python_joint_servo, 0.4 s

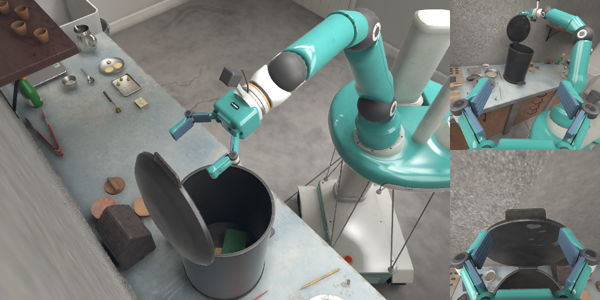R joints 37 5 68 -44 20 -151, 468 -711 605, 63 -74 -24, -76 -64 0, 95. L joints 9 -7 115 67 85 84, 357 102 547, 10 -99 -7, -96 -12 24, 96. Torso joints 593. Camera 837 -645 1094, -61 -1 -79, 0 100 -1
right.servo_j([0.654, 0.095, 1.190, -0.768, 0.350, -2.635])
right.gripper.move(0.095)
left.servo_j([0.150, -0.127, 2.012, 1.162, 1.476, 1.469])
left.gripper.move(0.096)
torso.move(0.593)

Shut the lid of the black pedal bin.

right.servo_j([0.683, 0.254, 0.952, -0.644, 0.327, -2.767])
right.gripper.move(0.069)
left.servo_j([0.149, -0.126, 2.011, 1.162, 1.475, 1.470])
